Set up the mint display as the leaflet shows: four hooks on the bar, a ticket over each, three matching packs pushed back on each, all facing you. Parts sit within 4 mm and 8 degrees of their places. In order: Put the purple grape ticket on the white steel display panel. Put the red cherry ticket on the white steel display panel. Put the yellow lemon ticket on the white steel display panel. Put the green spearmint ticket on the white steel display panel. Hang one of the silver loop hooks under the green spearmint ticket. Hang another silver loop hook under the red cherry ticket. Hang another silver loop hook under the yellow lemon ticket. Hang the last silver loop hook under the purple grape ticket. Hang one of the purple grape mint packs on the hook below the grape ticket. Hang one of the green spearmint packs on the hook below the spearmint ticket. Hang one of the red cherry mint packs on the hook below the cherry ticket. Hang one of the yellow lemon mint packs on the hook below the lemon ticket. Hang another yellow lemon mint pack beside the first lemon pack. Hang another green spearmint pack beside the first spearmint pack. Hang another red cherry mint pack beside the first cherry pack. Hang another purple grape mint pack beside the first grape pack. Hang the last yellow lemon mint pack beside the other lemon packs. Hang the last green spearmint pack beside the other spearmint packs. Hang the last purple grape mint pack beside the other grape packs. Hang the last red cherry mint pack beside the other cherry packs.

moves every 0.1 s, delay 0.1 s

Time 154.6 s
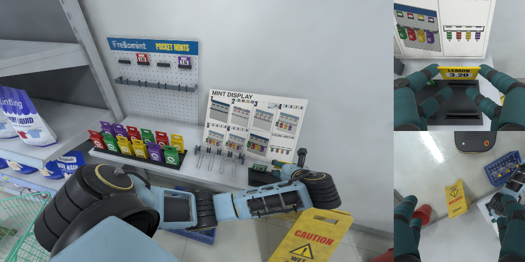C540 R586544255500600500430500571112t519434631i519566631m481566631r481434631e580499179 L582616336521563575596500473051t518533631i519466631m481479630r481521630e498610295 E545540

L447458523509499498500t500496500i500507500m500494501r500506501
L445458525509499498500i500506500m500495501r500505501
L445459525508499499500
L445459526508499499500t500495499i500508499m500499500r500501500e469502523
L445460527507499499500m500501499r500499499e469500523
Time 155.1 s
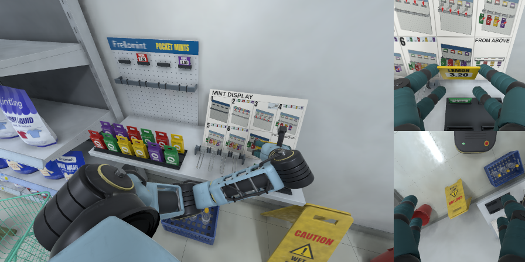C540 R586543255500600500430500571112t519434631i519566631m481566631r481434631e580499179 L561598346524553581596499473052t518533631i519465632m481471631r481529631e485614303 E545540

L445461529507499499500t500494499i500509498m500502499r500498499e469498523
L445462530506499499500e470497521
L445463531506499499500i500510499m500502500r500498500e471496520
L445463532505499499500e472494519
L445464533505499499500e473493518
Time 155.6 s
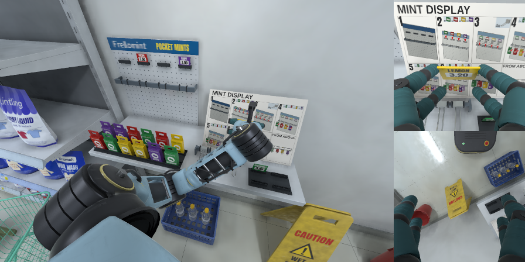C540 R586544255500600500430500571112t519434631i519566631m481566631r481434631e580499179 L539582359524546586596500473052t518533631i519465631m481473630r481527630e472613312 E545540

L446464534i500509499m500499500r500501500e475492516
L446466535503499500500t500495499i500508499e477491515
L446467536m500498500r500502500e479490515
L447468537502499500500i500507499e481489515
L447469538i500508499e484487515
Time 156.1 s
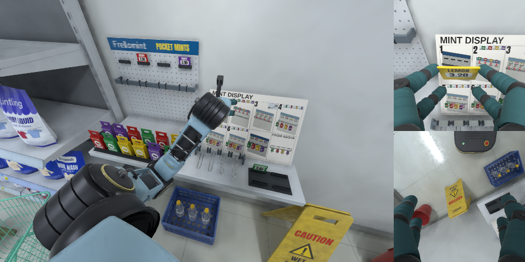C540 R586544255500600500430500571112t519434631i519566631m481566631r481434631e580499179 L517568374525542587596500473052t518533631i519465631m481473630r481527630e463609318 E545540

L447470539i500509499m500501500r500499500e486486516
L447471540500499500500t500494500i500511499m500502500r500498500e487483517
L448472542499499500500e488480519
L448474543498499500500e488477520
L449475544498499501500i500509499
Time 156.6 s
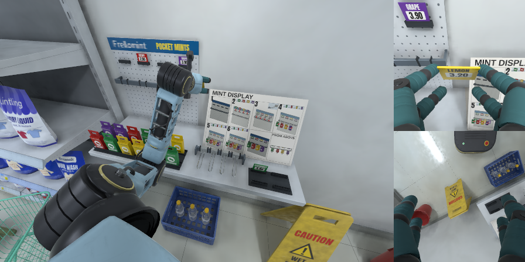C540 R586544255500600500430500571112t519434631i519566631m481566631r481434631e580499179 L495556391524543587596500473052t518533631i519465631m481474630r481526630e458601326 E545540

L449476544497500501500t500495499i500508499m500499500r500501500
L450477545496500501500t500496499i500507499m500497500r500503500
L450478546496500501500i500506499
L451479547495499502500
L451480548495499502500t500494499i500509499m500501500r500499500
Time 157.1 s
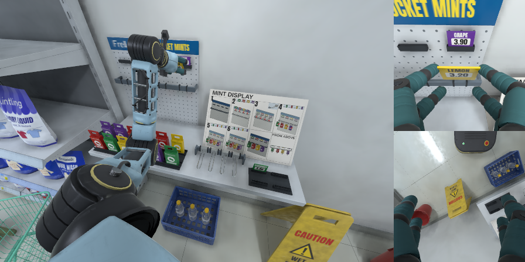C540 R586543255500600500430500571112t519434631i519566631m481566631r481434631e580499179 L474546411524548584596500473052t518533631i519465631m481472630r481528630e452587335 E545540

L454481545495499502500t500493499i500513498m500504499r500496499
L459484539496499501500t500492499i500514498m500505499r500494499
L469488528498499501500t500493499i500513498r500496499e487468507
L482493515499499501500i500511498m500501500r500499500
Lt500495500i500509499m500498501r500502501
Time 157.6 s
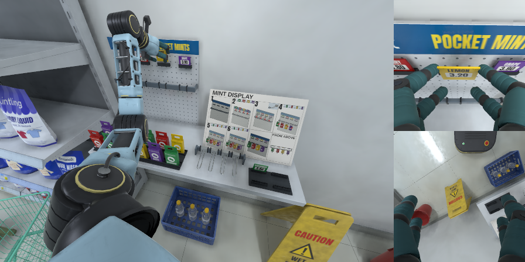C540 R586543255500600500430500571112t519434631i519566631m481566631r481434631e581499179 L458540428523555580596499473051t518533631i519465631m481476629r481524629e447571339 E545540

Li500508499m500497501r500504501
Lt500496500i500507500m500496501r500504501
Li500506500m500496501r500504501
L500499499
Li500508499m500499500r500501500
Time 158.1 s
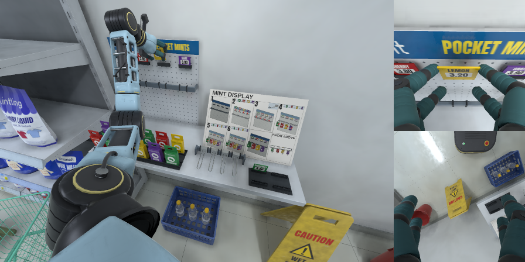C540 R586543255500600500430500571112t519434631i519566631m481566631r481434631e580499179 L456540429522555581596500474052t518533631i519465632m481471631r481529631e446571339 E545540

L502500503501500500500t500495500i500509499m500502500r500498500
L505503510t500494499i500510498m500503499
L506506514i500510499
L505510512i500509499m500501500
L502512506499500501500t500495499i500508499m500499500r500501500
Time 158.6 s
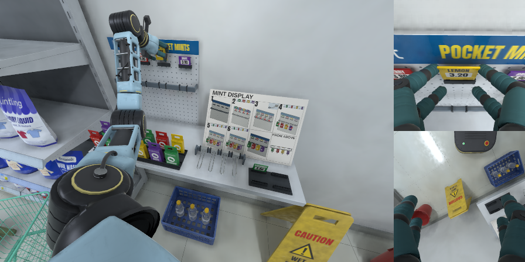C540 R586543255500600500430500571112t519434631i519566631m481566631r481434631e580499179 L458542433522555581596500473052t518533631i519465631m481473630r481527631e448570340 E545540

L501512502498500501500t500496499i500507499m500498500r500502500
L500511501497500501500m500497500r500503500
L501510501496500501500i500506500
L500507500496500501500t500495500i500509499m500501500r500499500
L500505500t500491499i500512498m500506499r500494499
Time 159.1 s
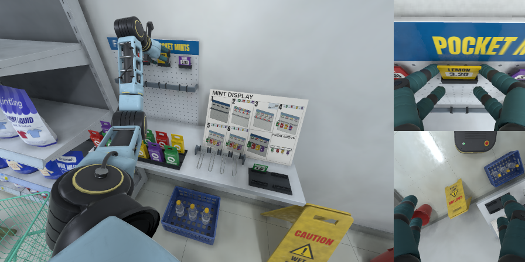C540 R586543255500600500430500571112t519434631i519566631m481566631r481434631e580499179 L458546435521558579596501473052t519533631i519465631m481471630r481529631e448571340 E545540

Lt500490499i500515498m500508499r500492499
Li500513498m500506499r500494499
Lt500492499i500510499m500501500r500499500
Lt500494499i500508499m500497500r500503500
Lt500496500i500506500m500494501r500506501
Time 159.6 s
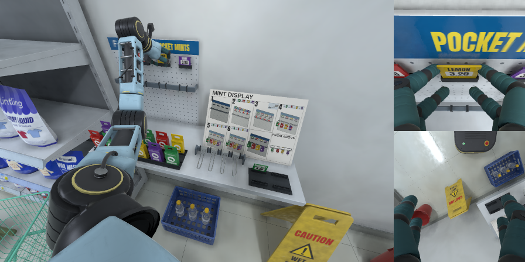C540 R586543255500600500430500571112t519434631i519566631m481566631r481434631e580499179 L458547435521559578596500473050t519532631i519466631m481477630r481523630e448571340 E545540

L499500500502500499500i500505500m500494501r500506501
L498501500503500498500t500497500m500495501
L499501500i500504500r500503501
L501501499m500498500r500502500
L501501499i500502500m500498500r500502500
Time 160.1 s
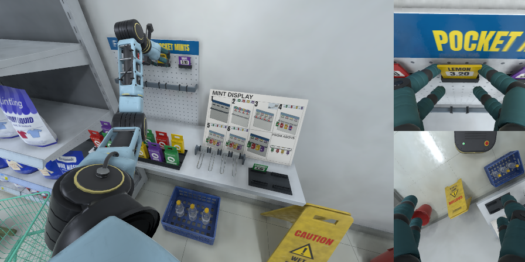C540 R586543255500600500430500571112t519434631i519566631m481566631r481434631e580499179 L458547435522557579596499474049t518532631i519467631m481471631r481529631e448572339 E545540

L500502499i500503500
L500502500
L500502500499501501500
Lm500501500
Lr500499500
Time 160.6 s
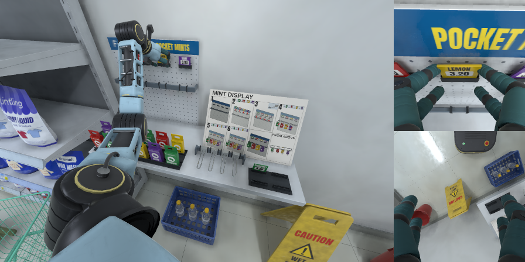C540 R586543255500600500430500571112t519434631i519566631m481566631r481434631e580499179 L458548435522557579596500473049t519532631i519467631m481469631r481531631e448573340 E545540

L500501500499500500500i500504499
Lt500496499i500505499m500502500r500498499
Lt500495499i500507499m500503500r500497499
Lt500494499i500508499m500504499r500496499
Lt500496500i500504500m500501500r500499500
Lt500499500i500501500m500498500r500502501
Lt500502500i500498500m500495500r500505501
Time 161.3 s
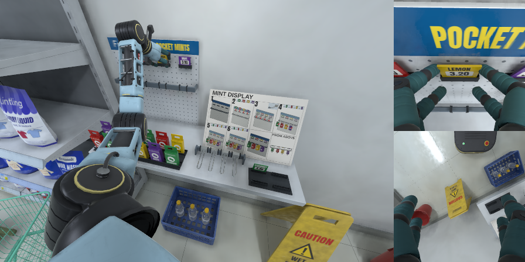C540 R586543255500600500430500571112t519434631i519566631m481566631r481434631e580499179 L458548435522558579596500473052t518534631i519466631m481472630r481528630e448573339 E545540

Lt500504500i500496500m500493500r500507500
Lt500508500i500491500m500488500r500512500
Lt500508500i500490500
Lt500507500i500490500m500493501
Lt500505500i500492500
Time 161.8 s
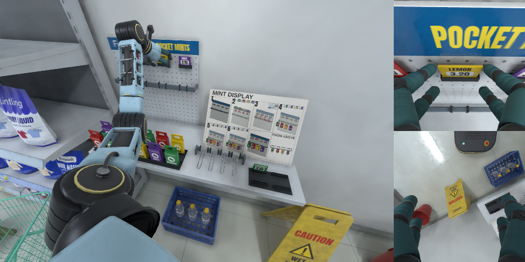C540 R586543255500600500430500571112t519434631i519566631m481566631r481434631e580499179 L458548435522558579596500473068t518543631i519458631m481461631r481540631e448573339 E545540

Li500494500
Lt500499500i500499500
L499496494498500501500t500496500i500507500m500506500r500495500
L496493485496500501500t500490500i500516500m500513499r500487500
L495490471495500502500t500486499i500523498m500521497r500479498
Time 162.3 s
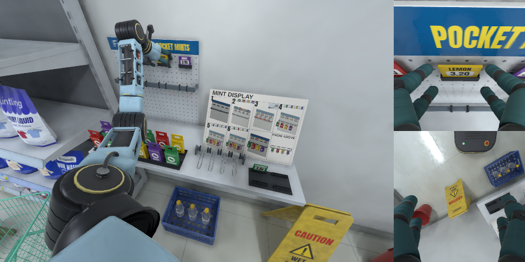C540 R586543255500600500430500571112t519434631i519566631m481566631r481434631e580499179 L458548433521559577596500473064t518541631i519460631m481464631r481537631e448572339 E545540

L496490457495500501500t500501500i500498500m500495500r500504500
L506497450498500501500t500505500
L523510450502500500500
L538522454505500499500i500494500
L546528458506500498500
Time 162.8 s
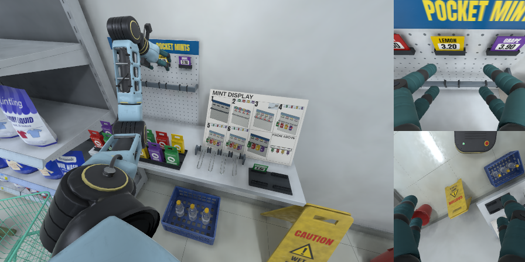C540 R586543255500600500430500571112t519434631i519566631m481566631r481434631e581499179 L463549415521559578597501474065t518541631i519460631m481460631r481540631e448583336 E545540

L549530459506500498500e516548476
L549530459506500498500e515545473
L549531459506501498500e513542471
L549531459505501498500e513538470
L550532460504501498500e511534469
